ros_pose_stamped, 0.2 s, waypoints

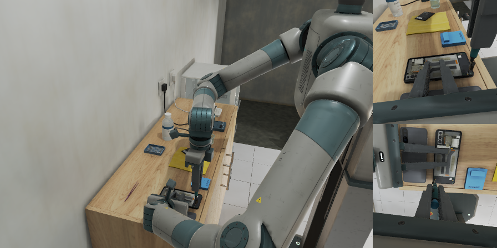R 410 173 104, 1 0 -100, -11 -99 0, 14. L 480 154 19, 0 -87 -49, -100 0 0, 22. Base. Camera 283 878 726, 21 -86 -47, -97 -25 3
right_pose: {position: {x: 0.4105, y: 0.1733, z: 0.1039}, orientation: {x: 0.998, y: -0.056, z: 0.003, w: 0.001}}
right_gripper: {position: 0.0137}
left_pose: {position: {x: 0.4799, y: 0.1542, z: 0.0188}, orientation: {x: 0.610, y: -0.612, z: 0.356, w: 0.355}}
left_gripper: {position: 0.0222}
base: {forward: 0.0000, left: 0.0000, turn_left: 0.000}

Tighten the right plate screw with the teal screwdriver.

right_pose: {position: {x: 0.4106, y: 0.1729, z: 0.1036}, orientation: {x: 0.967, y: 0.255, z: 0.003, w: 0.000}}
right_gripper: {position: 0.0003}
left_pose: {position: {x: 0.4790, y: 0.1548, z: 0.0159}, orientation: {x: 0.612, y: -0.613, z: 0.353, w: 0.353}}
base: {forward: -0.0001, left: 0.0000, turn_left: 0.000}
